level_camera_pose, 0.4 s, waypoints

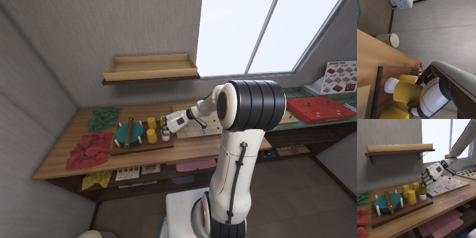R -84 598 531, -57 64 51, -67 -1 -74, 34, tips 21 27 177, 21 102 178, 9 64 89, -15 61 79, -31 59 72. Base. Head -8 45. Camera 1590, 0 70 71, 100 0 0
R479650383443564551433499426034t500500500i500500500m500500500r500500500l500500500 B500500500 E500500

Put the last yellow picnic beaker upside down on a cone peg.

R477650380442565549434498425019t501513498i501488498r500501500l501499501
